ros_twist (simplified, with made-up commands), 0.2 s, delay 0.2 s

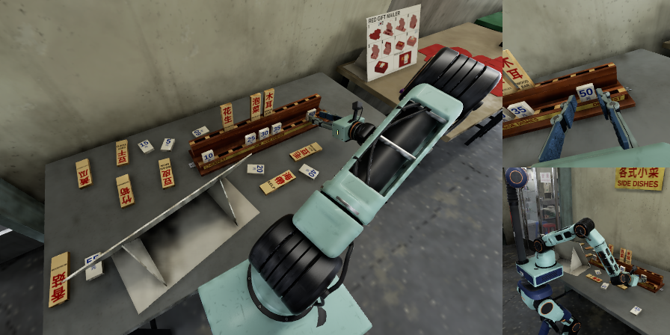R 472 -485 874, 93 1 -36, 1 -100 0, 47. Base. Camera -15 99 1459, 53 -29 -80, -48 -88 0

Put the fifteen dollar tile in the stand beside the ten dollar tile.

twist: {linear: {x: -0.032, y: 0.224, z: 0.067}, angular: {x: -0.28, y: 0.34, z: 0.87}}
gripper: {position: 0.059}
cmd_vel: {linear: {x: 0.000, y: 0.000}, angular: {z: 0.00}}
